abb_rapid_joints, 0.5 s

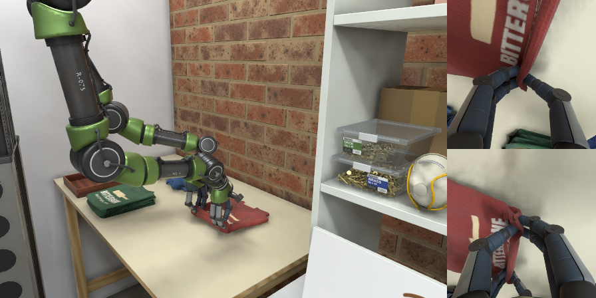R joints -14 0 80 16 -42 156, 505 -99 36, 0 0 -100, -87 -50 0, 0, tips 0 -13 144, 12 3 146, -12 2 146. L joints -18 17 58 27 -103 44, 473 47 36, 3 1 -100, -89 -46 -3, 0, tips 0 9 144, 12 -9 146, -12 -7 146. Torso joints 789. Base. Camera 48 -1014 587, 44 86 -27, 89 -45 0
T_ROB_R: MoveAbsJ [-13.5,0.5,79.7,15.5,-42.3,155.6], vmax, fine, tool0;
T_ROB_R: g_MoveTo 0.0;
T_ROB_R: Set_thumb [0.0,-13.0,143.5];
T_ROB_R: Set_index [11.5,2.8,146.1];
T_ROB_R: Set_middle [-11.5,2.4,146.3];
T_ROB_L: MoveAbsJ [-17.8,17.2,58.4,26.8,-102.9,44.4], vmax, fine, tool0;
T_ROB_L: g_MoveTo 0.4;
T_ROB_L: Set_thumb [0.0,9.3,143.9];
T_ROB_L: Set_index [11.5,-9.2,145.8];
T_ROB_L: Set_middle [-11.5,-7.2,145.7];
Set_torso [789.1];
Set_base [0.0,0.0,0.0];

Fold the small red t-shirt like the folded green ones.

T_ROB_R: MoveAbsJ [-13.5,0.3,78.8,15.8,-41.4,155.2], vmax, fine, tool0;
T_ROB_R: Set_thumb [0.0,14.1,127.9];
T_ROB_R: Set_index [11.5,-19.3,132.7];
T_ROB_R: Set_middle [-11.5,-20.7,132.6];
T_ROB_L: MoveAbsJ [-17.8,17.9,56.3,27.1,-102.3,44.1], vmax, fine, tool0;
T_ROB_L: g_MoveTo 0.0;
T_ROB_L: Set_thumb [0.0,-18.5,127.0];
T_ROB_L: Set_index [11.5,13.1,134.3];
T_ROB_L: Set_middle [-11.5,15.0,133.9];
